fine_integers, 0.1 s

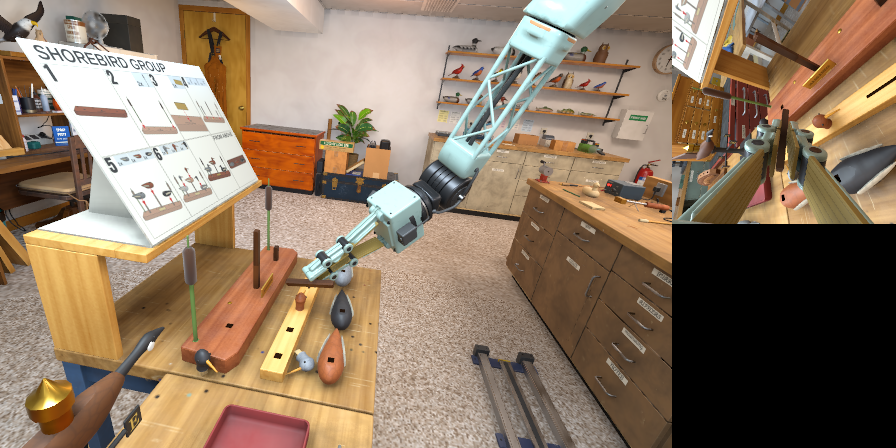R 884 -348 920, 69 52 -50, -26 -46 -85, 10. Camera 780 215 1254, 12 -92 -37, -98 -17 9
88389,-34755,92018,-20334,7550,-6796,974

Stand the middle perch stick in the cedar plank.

89997,-33522,92218,-18795,10615,-6131,4
